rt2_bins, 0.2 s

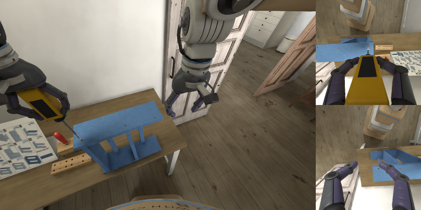R 335 -88 512, 0 0 -100, -25 97 0, 52, tips 0 -35 146, 0 34 147. L 315 278 541, -2 -1 -100, -35 94 0, 35, tips 0 25 145, 0 -26 146. Base. Camera 94 -1 813, 66 -2 -75, -4 -100 0

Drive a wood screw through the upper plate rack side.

0 128 128 128 128 128 128 149 128 128 128 128 128 128 128 128 127 128 128 128 215 128 128 128 128 128 128 128 128 128
